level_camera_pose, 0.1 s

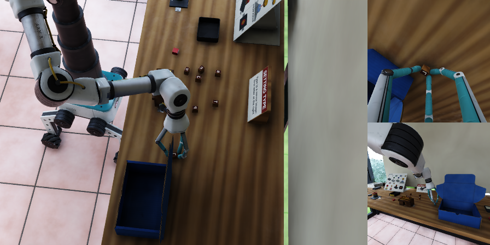R 2 1543 732, 3 96 -26, 99 0 11, 22, tips 0 -31 200, 9 5 199, -9 6 200. Base. Camera 1568, 1 87 49, 100 -2 0
R500886433503596474599500511022t500500500i500500500m500500500 B500500500

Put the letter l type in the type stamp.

R500886433503596474599500511013t500504500i496498500m504498500
